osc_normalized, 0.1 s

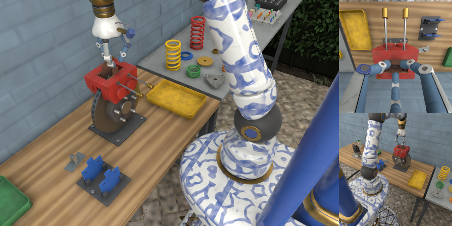R 535 0 336, 0 0 -100, 50 87 0, 25, tips 0 -21 147, 18 10 146, -18 10 146. Base. Camera -11 470 780, 41 -58 -70, -83 -56 -2

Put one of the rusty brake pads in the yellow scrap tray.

[0.000, 0.000, -0.057, 0.000, 0.000, 0.000, 0.65, 0.000, 0.011, 0.004, -0.007, -0.003, 0.000, 0.007, -0.004, 0.000, 0.000, 0.000, 0.000]
